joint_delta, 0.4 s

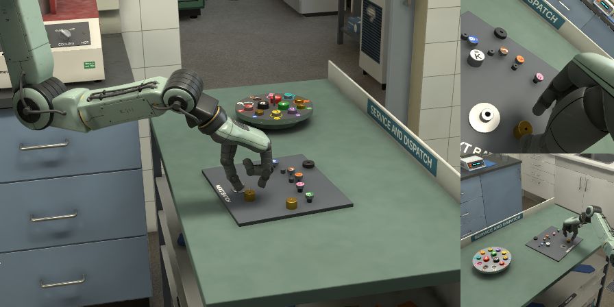R joints 38 2 104 21 -72 -32, 525 -235 933, 5 0 -100, 99 -11 5, 17, tips 19 31 149, 20 82 150, 8 53 90, -13 48 80. Torso joints 788. Base. Camera 75 -1654 1640, 25 88 -39, 96 -29 -3

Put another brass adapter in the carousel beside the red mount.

R500496475503527489501t500499500i500499500m500500500r500500499 B500500500
